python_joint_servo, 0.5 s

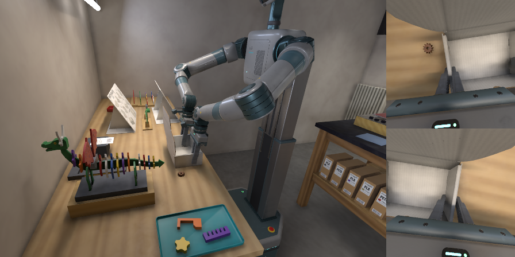R joints 66 24 -106 105 -127 72 -89, 515 -62 910, 14 2 -99, 1 -100 -2, 32. L joints 69 35 -110 110 52 -67 88, 511 157 912, 14 0 -99, 1 -100 0, 9. Torso joints 937. Base. Camera 787 982 1478, -28 -87 -40, -96 29 4
right.servo_j([1.159, 0.415, -1.846, 1.829, -2.223, 1.249, -1.558])
right.gripper.move(0.032)
left.servo_j([1.211, 0.605, -1.919, 1.919, 0.914, -1.170, 1.534])
left.gripper.move(0.009)
torso.move(0.937)
base.move(0.000, 0.000, 0.000)

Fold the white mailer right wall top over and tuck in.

right.servo_j([1.167, 0.416, -1.849, 1.831, -2.215, 1.267, -1.558])
right.gripper.move(0.013)
left.servo_j([1.207, 0.603, -1.920, 1.915, 0.914, -1.168, 1.533])
left.gripper.move(0.005)
